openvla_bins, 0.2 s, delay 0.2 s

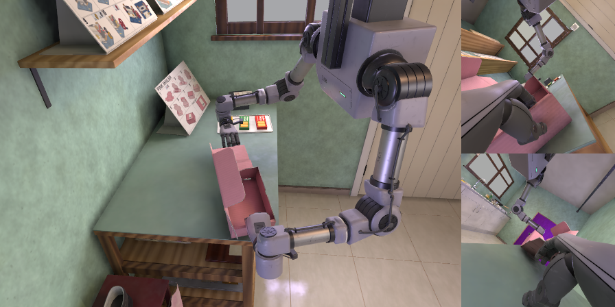R 22 -7 1356, 15 99 -4, 12 -5 -99, 62, tips 15 8 125, 24 85 125, 5 85 125, -14 85 121, -36 86 110. L 101 249 1031, -5 30 95, 8 95 -29, 5, tips 15 -34 124, 21 -54 126, 5 -53 125, -11 -52 122, -29 -53 109. Base. Camera 1653, -4 -81 -58

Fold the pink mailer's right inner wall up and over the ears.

128 128 128 128 128 128 165 128 128 127 128 128 128 128 128 128 128 128 128 128 128 128 128 128 128 128 128 128 0 128 128 128 128 128 128 128 128 128 128 128 128 128 128 128 128 128 128
